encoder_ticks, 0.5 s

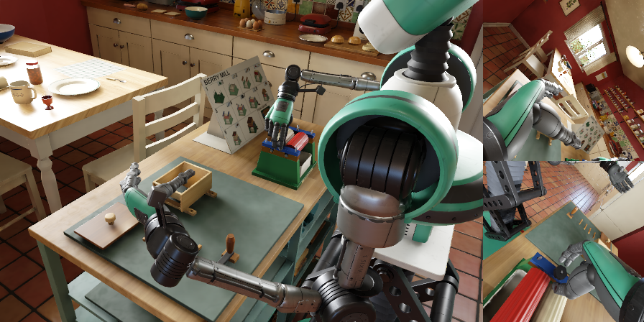R joints 32 64 -33 100 102 -83 -77, 401 -274 149, 0 -1 -100, -15 99 -1, 42, tips 15 18 125, 24 75 126, 6 75 126, -10 40 66, -22 39 60. L joints -2 0 42 125 86 -77 39, 410 279 322, 31 -95 8, -95 -30 12, 96, tips 15 12 123, 21 -106 124, 4 -106 125, -13 -107 122, -28 -104 102. Torso joints 315. Base. Camera -33 735 738, 42 -74 -52, -85 -52 5
2416,2774,1670,3184,3213,1099,1173,42,15,18,125,24,75,126,6,75,126,-10,40,66,-22,39,60,2022,2046,2521,3469,3023,1174,2497,96,15,12,123,21,-106,124,4,-106,125,-13,-107,122,-28,-104,102,315,0,0,2048

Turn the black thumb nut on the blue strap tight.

2713,2632,1370,3025,3182,777,679,41,15,19,125,24,75,126,6,75,126,-10,40,65,-21,39,59,2021,2045,2521,3467,3023,1174,2495,96,15,12,123,21,-106,124,4,-106,125,-13,-107,122,-28,-104,102,316,0,0,2048
